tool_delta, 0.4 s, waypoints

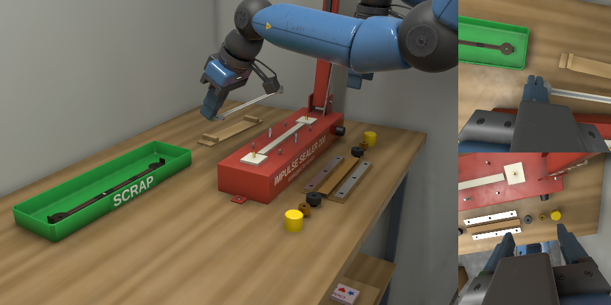R 279 256 990, -7 100 4, 53 0 85, 75. L -45 306 930, -40 87 29, 58 0 81, 2. Camera 428, 0 40 92, 100 1 0

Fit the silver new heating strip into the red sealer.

R500500500500500500500 L410454460503500496498
